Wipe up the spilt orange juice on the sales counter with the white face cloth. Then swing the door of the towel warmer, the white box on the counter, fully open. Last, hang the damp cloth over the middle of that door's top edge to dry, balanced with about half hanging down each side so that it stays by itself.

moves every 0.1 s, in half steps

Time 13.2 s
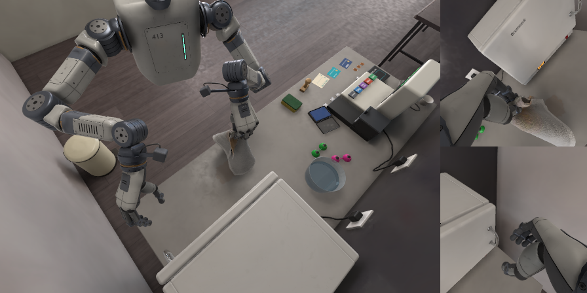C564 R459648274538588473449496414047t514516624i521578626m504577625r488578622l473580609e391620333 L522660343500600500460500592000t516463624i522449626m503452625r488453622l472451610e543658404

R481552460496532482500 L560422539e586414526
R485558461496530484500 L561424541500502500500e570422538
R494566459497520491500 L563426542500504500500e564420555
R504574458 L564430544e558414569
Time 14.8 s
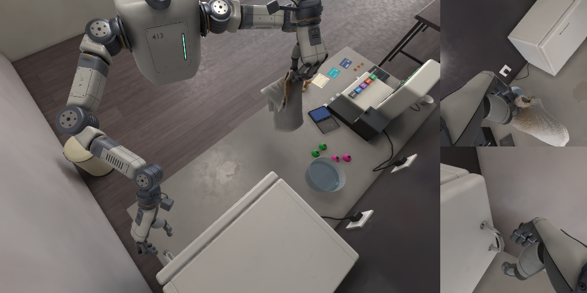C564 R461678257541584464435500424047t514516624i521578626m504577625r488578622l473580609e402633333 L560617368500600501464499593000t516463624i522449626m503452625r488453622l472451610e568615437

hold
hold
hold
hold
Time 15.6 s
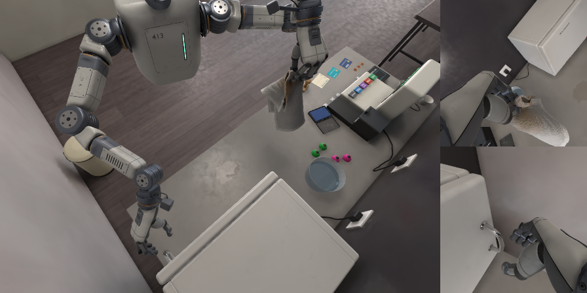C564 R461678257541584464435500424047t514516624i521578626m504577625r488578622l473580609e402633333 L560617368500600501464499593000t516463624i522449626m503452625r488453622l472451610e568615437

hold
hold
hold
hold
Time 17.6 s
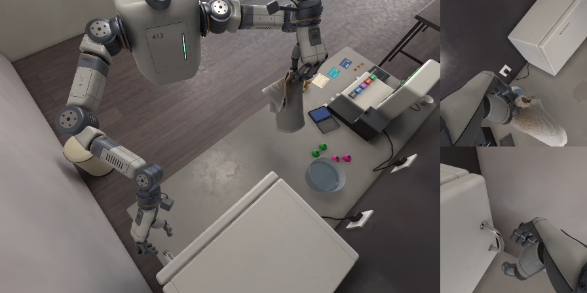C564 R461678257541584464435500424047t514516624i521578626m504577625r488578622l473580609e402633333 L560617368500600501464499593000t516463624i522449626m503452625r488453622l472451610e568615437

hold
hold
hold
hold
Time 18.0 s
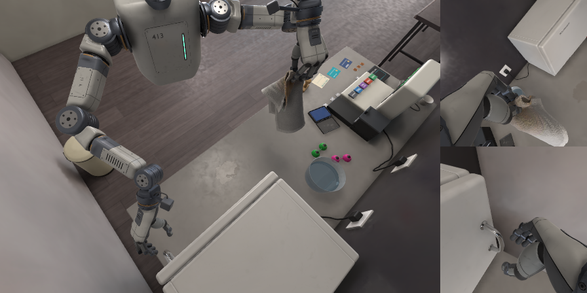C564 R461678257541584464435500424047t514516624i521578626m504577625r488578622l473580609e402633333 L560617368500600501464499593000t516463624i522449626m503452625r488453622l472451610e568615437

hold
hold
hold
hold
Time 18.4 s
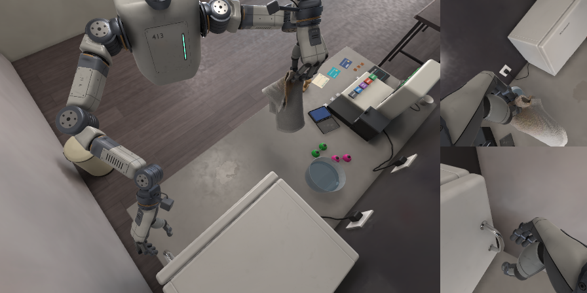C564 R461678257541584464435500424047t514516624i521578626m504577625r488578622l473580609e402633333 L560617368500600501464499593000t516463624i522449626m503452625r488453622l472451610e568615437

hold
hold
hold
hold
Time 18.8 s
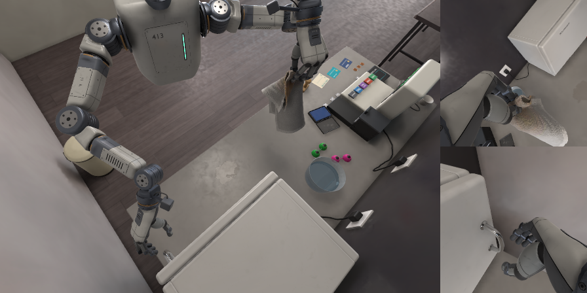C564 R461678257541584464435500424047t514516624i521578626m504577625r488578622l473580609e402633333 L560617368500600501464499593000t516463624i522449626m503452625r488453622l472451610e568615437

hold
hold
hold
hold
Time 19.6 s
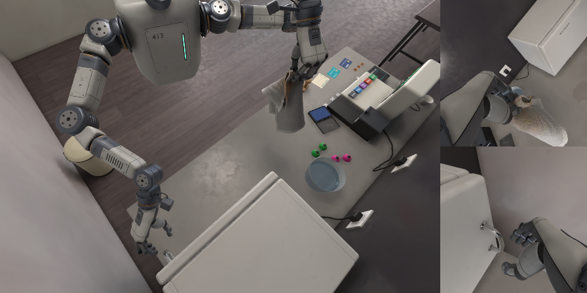C564 R461678257541584464435500424047t514516624i521578626m504577625r488578622l473580609e402633333 L560617368500600501464499593000t516463624i522449626m503452625r488453622l472451610e568615437

hold
hold
hold
hold
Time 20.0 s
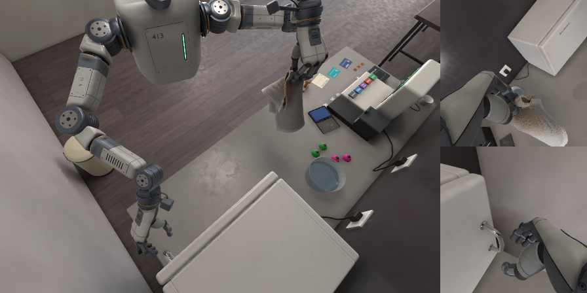C564 R461678257541584464435500424047t514516624i521578626m504577625r488578622l473580609e402633333 L560617368500600501464499593000t516463624i522449626m503452625r488453622l472451610e568615437

hold
hold
hold
hold
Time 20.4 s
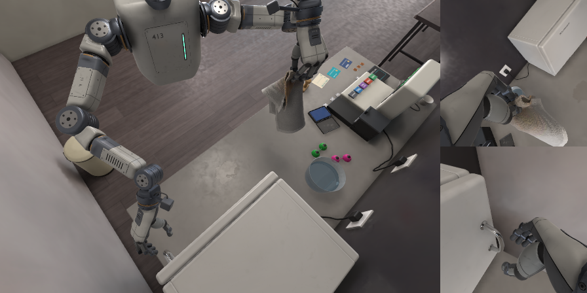C564 R461678257541584464435500424047t514516624i521578626m504577625r488578622l473580609e402633333 L560617368500600501464499593000t516463624i522449626m503452625r488453622l472451610e568615437

hold
hold
hold
hold
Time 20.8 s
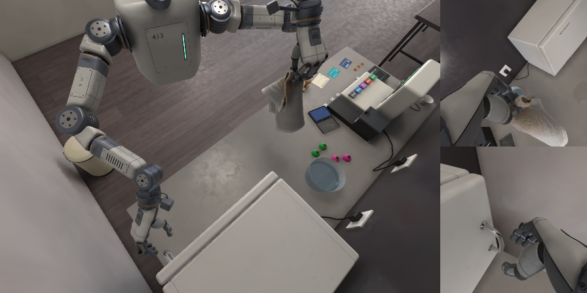C564 R461678257541584464435500424047t514516624i521578626m504577625r488578622l473580609e402633333 L560617368500600501464499593000t516463624i522449626m503452625r488453622l472451610e568615437

hold
hold
hold
hold
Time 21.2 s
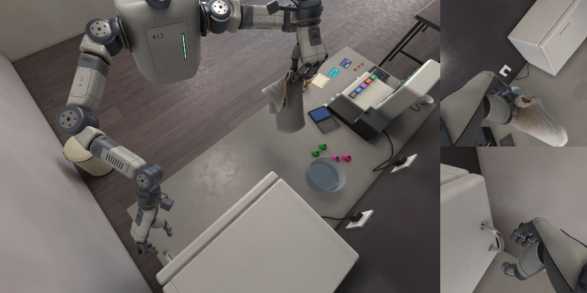C564 R461678257541584464435500424047t514516624i521578626m504577625r488578622l473580609e402633333 L560617368500600501464499593000t516463624i522449626m503452625r488453622l472451610e568615437

hold
hold
hold
hold
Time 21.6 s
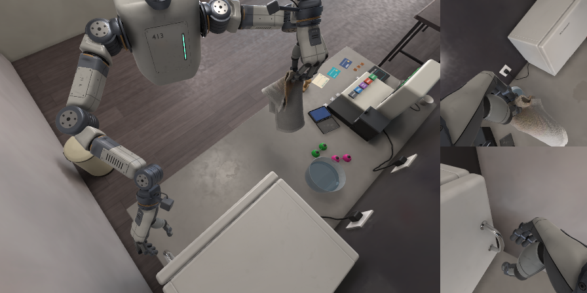C564 R461678257541584464435500424047t514516624i521578626m504577625r488578622l473580609e402633333 L560617368500600501464499593000t516463624i522449626m503452625r488453622l472451610e568615437

R509508489t501506500i500495500m500496500r500495500l500495500
R519516476
R523520469499500499500i500495500m500496500r500495500l500495500
R523520469t500504500i500495500m500496500r500495500l500495500
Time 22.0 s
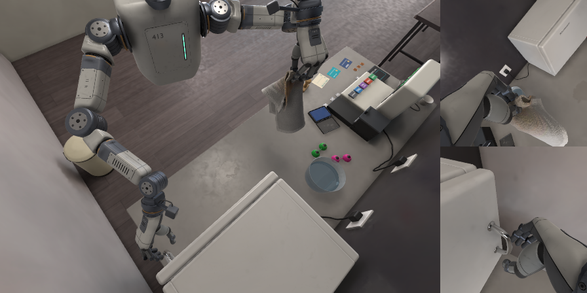C564 R465681251541584464435500424037t515521624i521572626m504573625r488573622l473575609e408634332 L560617368500600501464499593000t516463624i522449626m503452625r488453622l472451610e568615437

R522520471t500504500i500495500m500496500r500495500l500495500 L500500500
R516514476i500494500m500496500r500495500l500495500e541492497
R507508487500500500500t500504500i500494500m500496500r500495500l500495500e521488496
Rt500504500i500494500m500496500r500495500l500495500
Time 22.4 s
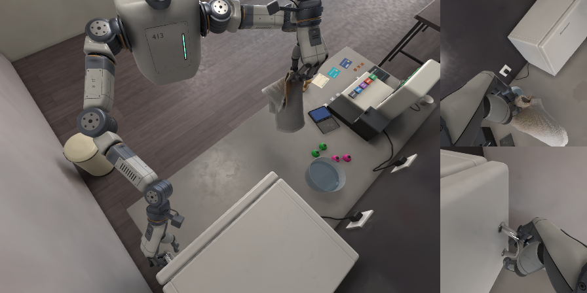C564 R468684247542584464435500424026t515525624i521565626m504568625r488567622l473569609e417633332 L560617368500600501464499593000t516463624i522449626m503452625r488453622l472451610e568615437

R500500500t500504500i500494500m500496500r500495500l500495500
Rt500504500i500494500m500496500r500494500l500495500
Rt500504500i500494500m500496501r500494500l500495500
Rt500504500i500494500m500496501r500494500l500495500
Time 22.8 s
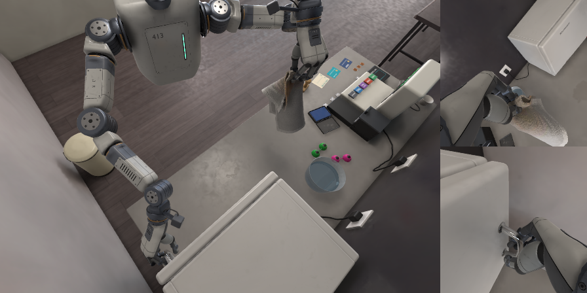C564 R468684247542584464435500424015t515530624i521558626m504563626r488559622l473562609e417633332 L560617368500600501464499593000t516463624i522449626m503452625r488453622l472451610e568615437

Rt500505500i500494500m500495500r500494500l500495500
Rt500505500i500494500m500494500r500494500l500495500
Rt499505500m500494500r500494500l500495500
Rt499505500i500497499m500494500l500495500
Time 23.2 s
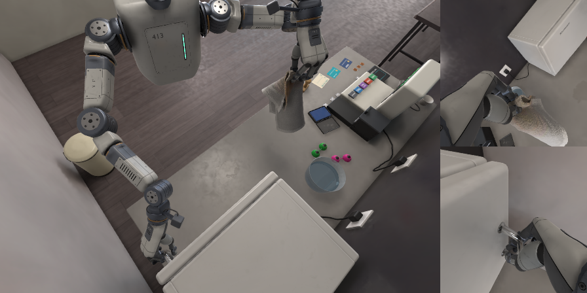C564 R468684247541584464435500424003t515536625i521552626m504557626r487553622l472556609e417633332 L560617368500600501464499593000t516463624i522449626m503452625r488453622l472451610e568615437

Rt500505500m500496499r500500499l500496500
R501500501t500505500m500500499
R497500511t500504500m500498499r500499499l500498500
R487500524500502500500t501509497i499495498m500495498r500499500l500496500
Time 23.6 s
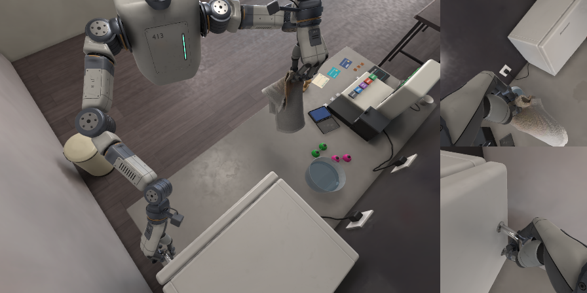C564 R467684248542583464435500424000t515540625i521552626m504559627r487553621l472552609e415633332 L560617368500600501464499593000t516463624i522449626m503452625r488453622l472451610e568615437

R478502538500506500500t503522489i499487494m500489495r501497499
R472504552503508500500t505531482i498481491m501484492r501496498
R463504569503512500500t504536477i497475488m502481491r501495498
R464500578501512499500t504538475i496477488
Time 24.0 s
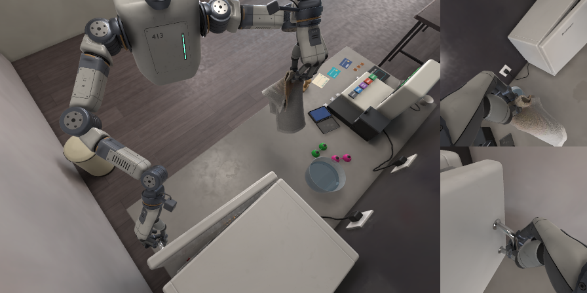C564 R460684260539584461429500429000t517543623i522551626m506560627r488548620l472549609e405634333 L560617369500600501464499593000t516463624i522449626m503452625r488453622l472451610e568615437

R470500579501512499500m500481491
R476500579500512500500i497476487
R477500583500512500500t505537476r500499500
R480502586501512499500
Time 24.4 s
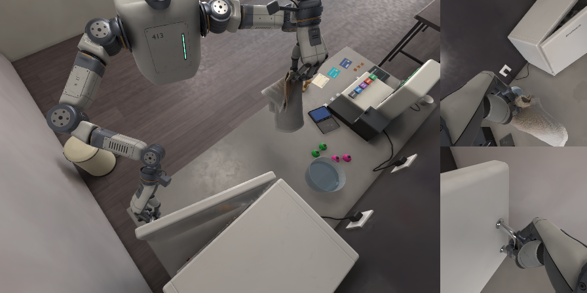C564 R453684277534584457423499437000t515544622i521551625m499559627r489547619l472549609e394635336 L560617368500600501464499593000t516463624i522449626m503452624r488453622l472451610e568615437

R484502587501512499500t506536476
R488502586501512499500r500499500
R494502586501510499500
R497502589502512496500m506481491
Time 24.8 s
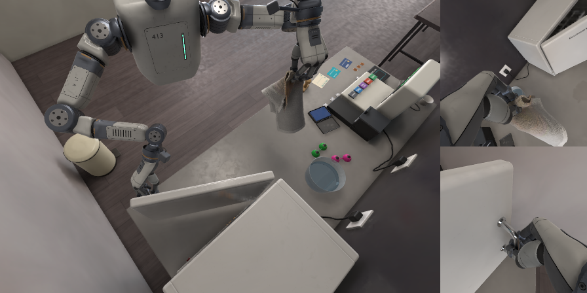C564 R450684295530584454417499444000t515545622i521551625m499559627r489546619l472549609e390637338 L560617368500600501464499593000t516463624i522449626m503452624r488453622l472451610e568615437

R501500582502512496500r500499500
R504500574500510497500
R504500557501508499500
R498500538501506499500t508532479m497486493r500499500
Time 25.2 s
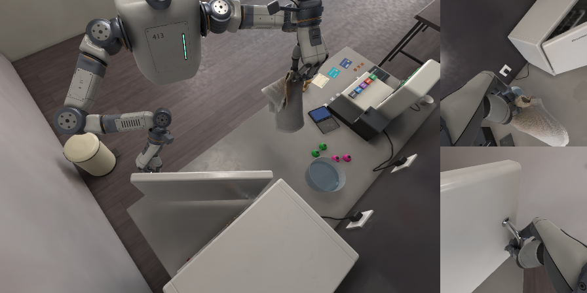C564 R450684309528584453413500450000t513548621i521550625m508555626r488545619l472549609e393642339 L560617368500600501464499593000t516463624i522449626m503452625r488453622l472451610e568615437

R494500520500504500500
hold
Rr500499500
Rt509530481m502484492
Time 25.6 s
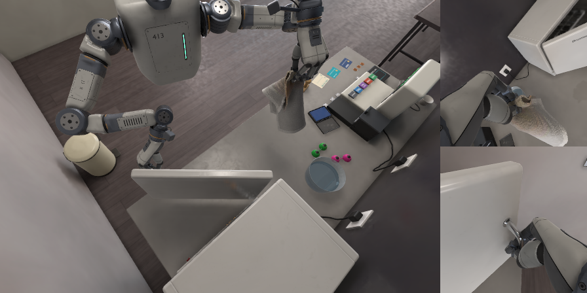C564 R451684311527583452413499451000t511549620i520544623m502556626r488544619l472549609e394642339 L560617368500600501464499593000t516463624i522449626m503452625r488453622l472451610e568615437

Rr501499500e500472486
Ri498484491r501499500
Rm504484491
R497500500500500500500r501499500
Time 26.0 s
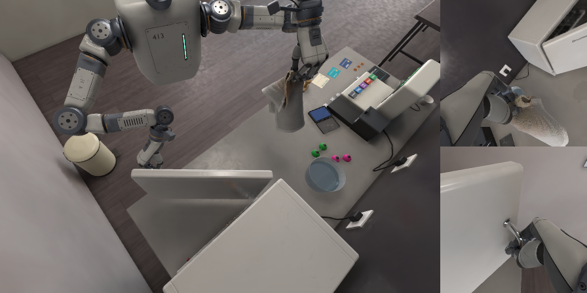C564 R451684311526584452413499451000t512550619i521543622m504555626r488543619l472549609e395639337 L560617368500600501464499593000t516463624i522449626m503452625r488453622l472451610e568615437

hold
Ri498484490
hold
R500500500500500500500
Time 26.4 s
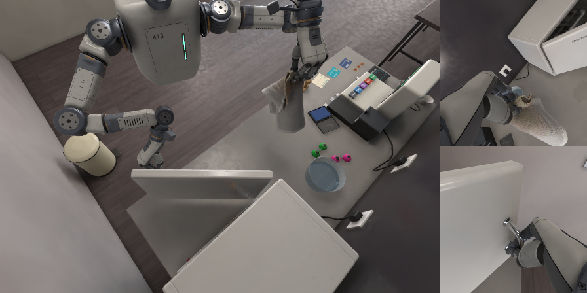C564 R451684311526584452413499451000t512550619i521543622m506555626r488543619l472549609e395639337 L560617368500600501464499593000t516463624i522449626m503452625r488453622l472451610e568615436

hold
hold
Rt508528481i499484491m498486492
Rt507528481
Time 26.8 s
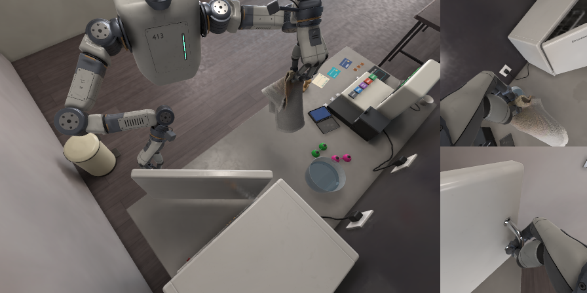C564 R451684311526584452413499451000t511551619i520543622m503556626r489542619l472549609e396639337 L560617368500600501464499593000t516463624i522449626m503452625r488453622l472451610e568615436

R500500500i500484492m499486493r500499500
Rt508527481i501484491m502485492r500501501
Ri501483491r500502502
Rm505485492r499504503
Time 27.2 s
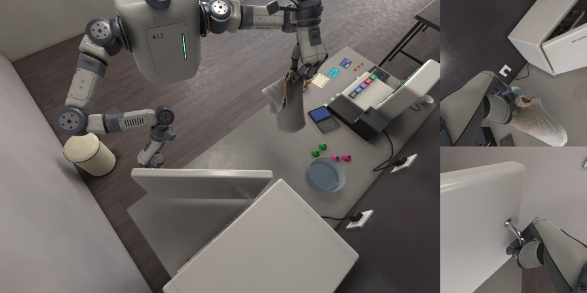C564 R451684311526583451413498450000t509550619i519543623m500555626r489539617l472549609e396639337 L560617368500600501464499593000t516463624i522449626m503452624r488453622l472451610e568615436

R497500500t504518488i504488495m504489495r499503502
R494500500503502497500t498504496i504498499m500498500r500501500
R492498500t496498498i505502501m497503501r500502500l500502500e492488497
R492498500t496497498i505506502m497506501r499505501l500504500
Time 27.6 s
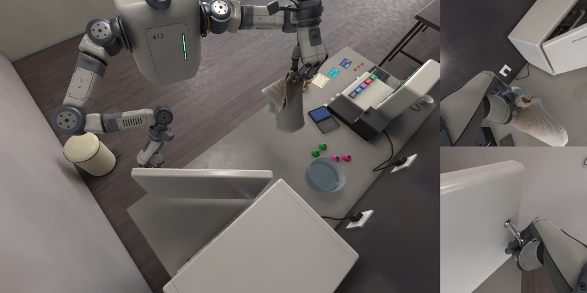C564 R451684311528584453413501451000t510548618i522544623m501556627r489539617l472550609e395638336 L560617368500600501464499593000t516463624i522449626m503452624r488453622l472451610e568615436

Rt496492499i502511504m498510500r499507501l500508500
Rt498475503i502522504m499517499r497531504l500520500
Rt502470505i500520502m502515498r497535505
Rt505471505i500514501m503507499r498533503l500512500
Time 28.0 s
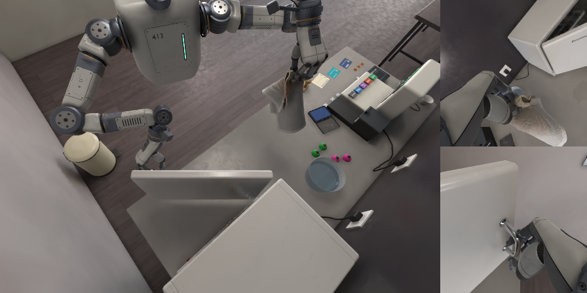C564 R449684311527584452413500451031t510523621i523564628m501573625r486569621l472569609e394637336 L560617368500600501464499593000t516463624i522449626m503452625r488453622l472451610e568615436

Rt505492503i500511500m503500500r501510501l501506500
Rt502504501i499504498r501498501
Rm501498500
Rt501505500
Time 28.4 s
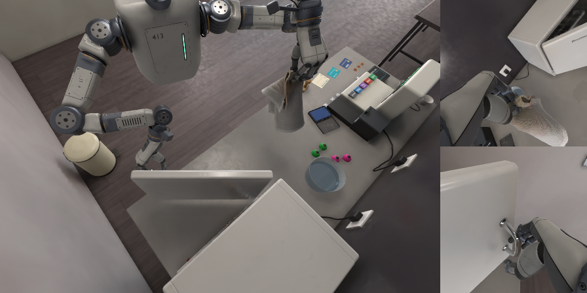C564 R450684311527584452413500451034t513522623i523570626m503571626r487571622l473573609e394637336 L560617368500600501464499593000t516463624i522449626m503452624r488453622l472451610e568615436

Re502490496
R500498500t501501501i499500500
Re502486493
R499498501t501501501i499500499
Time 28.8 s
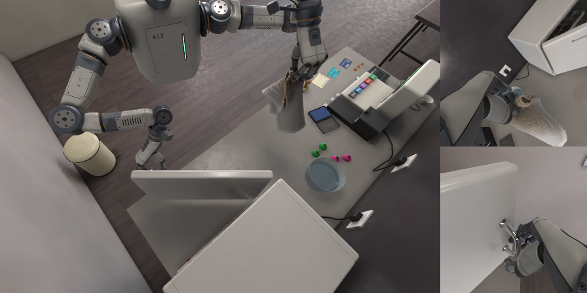C564 R449683311527584452413500451032t514523624i522570626m504571626r487571622l473573609e395635335 L560617368500600501464499593000t516463624i522449626m503452624r488453622l472451610e568615437

R498494504e499484493
R493478513e499470490
R490460521e500446483
R487440527503498500500e502420482
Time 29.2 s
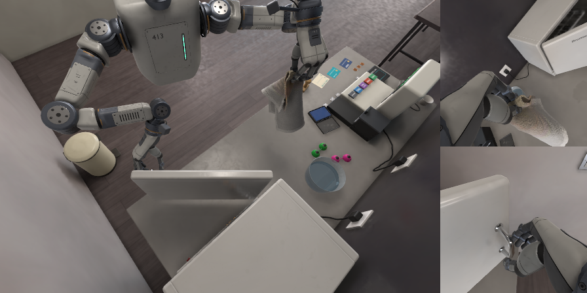C564 R448677314527584452413500451032t515524624i521570625m504571626r487571622l473573609e395628333 L560617368500600501464499593000t516463624i522449626m503452624r488453622l472451610e568615436

R488424525507494502500e495402486
R497416511516486502500e482392498 Le501498501
R506410500523478503500e471386514
R513410496525474503500e463394525
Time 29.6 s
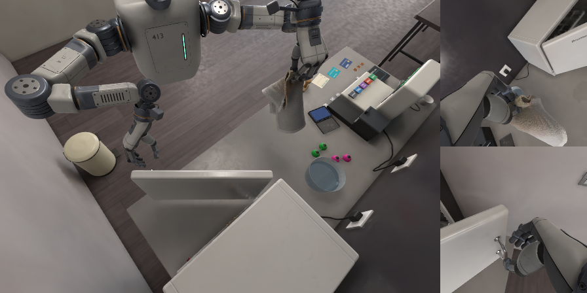C564 R448659317531589467420506440032t515524624i521570625m504571626r487571622l473573609e392606333 L560617368500600501464499593000t516463624i522449626m503452624r488453622l472451610e568615437

R516406493527472502500e464416532
R517410483527474502500e468446528
R519418471527474502500
R521434447527472502500
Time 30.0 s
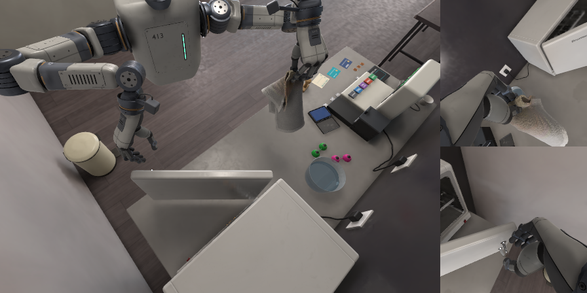C564 R452640314534594492433518428032t515524624i521570625m504571626r487571622l473573609e386592338 L560617368500600501464499593000t516463624i522449626m503452624r488453622l472451610e568615437

R521452427524472502500
R519474413524472502500
R518494408525472503500
R518504406524474502500
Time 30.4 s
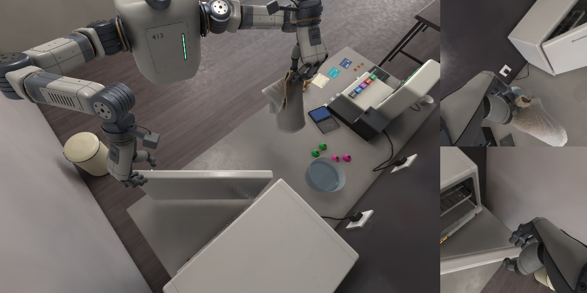C564 R456635296531593518449533421032t515524624i521570625m504571626r487571622l473573609e391592336 L560617368500600501464499593000t516463624i522449626m503452624r488453622l472451610e568615437

R517516411523474503500
R517542425523474503500
R515566444523474503500
R511580468523474503500
